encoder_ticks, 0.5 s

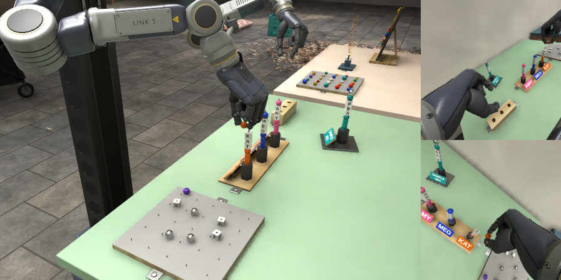R joints 47 58 -87 92 46 -67 40, 523 -143 158, -17 10 -98, 98 14 -15, 3, tips 15 34 125, 15 61 126, 6 43 73, -10 40 65, -22 39 59. L joints 68 24 -35 95 62 -92 -30, 451 302 205, 1 -41 -91, -93 33 -15, 18, tips 15 -23 124, 15 -71 126, 6 -43 74, -10 -40 66, -21 -39 59. Torso joints 704. Base. Camera 824 -792 487, -45 76 -47, 86 51 0
2584,2706,1053,3090,2567,1290,2503,3,15,34,125,15,61,126,6,43,73,-10,40,65,-22,39,59,2816,2321,1648,3127,2753,1003,1703,18,15,-23,124,15,-71,126,6,-43,74,-10,-40,66,-21,-39,59,704,0,0,2048

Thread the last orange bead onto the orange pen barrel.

2554,2701,1080,3076,2585,1278,2529,1,15,36,124,15,59,126,6,44,73,-10,40,66,-21,39,58,2816,2321,1648,3127,2753,1003,1703,18,15,-23,124,15,-70,125,6,-43,74,-10,-40,66,-21,-39,60,704,0,0,2048
